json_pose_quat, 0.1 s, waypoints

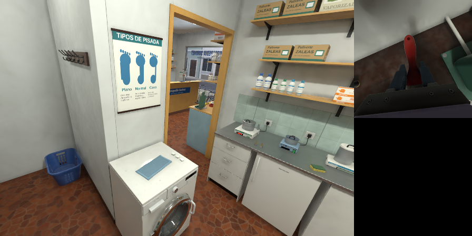R 762 -48 153, 50 -12 -86, -23 -97 0, 36. Base. Camera -1785 -320 857, -65 67 -36, 69 72 7
{"arm": {"position": [0.762, -0.048, 0.153], "rotation": [0.031, 0.957, -0.111, 0.265], "gripper": 0.036}, "base": [0.000, 0.000, 0.000]}

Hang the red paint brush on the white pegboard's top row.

{"arm": {"position": [0.708, -0.051, 0.198], "rotation": [0.025, 0.956, -0.105, 0.272], "gripper": 0.001}, "base": [-0.001, 0.000, 0.000]}
